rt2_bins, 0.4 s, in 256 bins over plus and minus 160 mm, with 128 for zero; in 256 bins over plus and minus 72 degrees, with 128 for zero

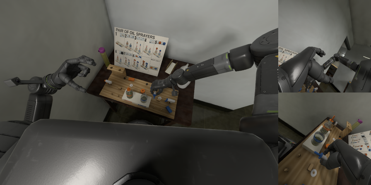R 353 -90 816, -12 4 -99, 19 98 2, 5, tips 15 32 124, 16 60 125, 7 45 62, -11 43 56, -22 42 51. L 242 206 1153, -32 -95 -1, -82 28 -50, 87, tips 15 4 124, 23 -97 126, 7 -98 126, -10 -40 66, -21 -39 59. Base. Head 4 64. Camera 56 6 1428, 44 3 -90, 6 -100 0

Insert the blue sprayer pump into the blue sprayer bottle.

0 120 141 166 155 152 101 255 128 128 128 128 128 128 128 128 128 128 128 128 128 128 128 128 127 128 128 128 128 25 128 128 128 128 128 128 128 128 128 128 128 128 128 128 128 128 128 128 128 128
